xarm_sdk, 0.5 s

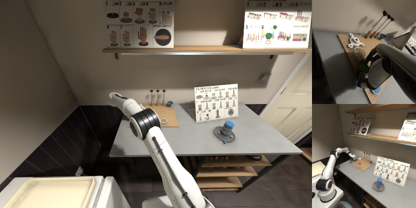R 760 207 910, 1 -2 -100, 45 -89 2, 22, tips 23 36 157, 24 96 158, 9 62 95, -14 58 85, -30 57 76. Base. Camera 29 143 1552, 81 -14 -57, -17 -99 0
arm.set_servo_cartesian([760.1, 207.4, 910.1, 178.8, 0.0, 26.8])
arm.set_gripper_position(135)
arm.move_thumb(22.8, 36.0, 157.5)
arm.move_index(23.6, 96.2, 158.4)
arm.move_middle(8.7, 61.8, 95.3)
arm.move_ring(-13.7, 57.6, 84.6)
arm.move_little(-29.7, 57.3, 76.5)
base.move(0.0, 0.0, 0.0)

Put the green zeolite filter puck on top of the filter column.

arm.set_servo_cartesian([760.7, 207.7, 925.5, 178.7, 0.0, 26.8])
arm.set_gripper_position(115)
arm.move_thumb(23.3, 38.8, 153.5)
arm.move_index(23.9, 93.7, 155.2)
arm.move_middle(9.5, 63.1, 92.3)
arm.move_ring(-14.8, 60.1, 81.1)
arm.move_little(-30.5, 58.5, 74.5)
